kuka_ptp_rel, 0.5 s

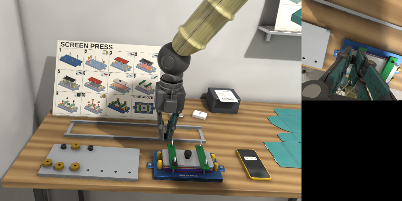R joints 140 7 16 112 -28 -34 60, 686 -129 105, 0 0 -100, -48 -88 0, 11. Torso joints 643. Base. Camera 172 249 533, 76 -47 -46, -49 -87 7

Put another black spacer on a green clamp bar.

PTP_REL {A1 0.20, A2 1.87, A3 -1.24, A4 1.24, A5 -1.84, A6 0.72, A7 -0.28}
GRIP(7.3)
